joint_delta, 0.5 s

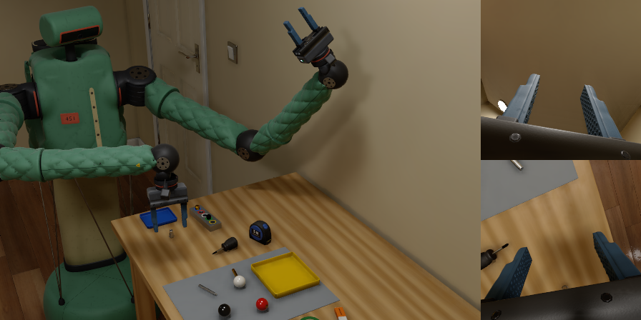R joints 92 11 -89 82 84 -90 74, 849 146 151, 13 -2 -99, -6 -100 1, 75. L joints 69 34 0 68 -14 66 30, 816 559 715, -15 -55 82, -18 83 52, 50. Torso joints 579. Camera 2347 -205 1117, -84 32 -44, 37 93 -2

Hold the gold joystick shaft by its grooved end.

R487450494438472517500500 L591536352319297706316500 T510
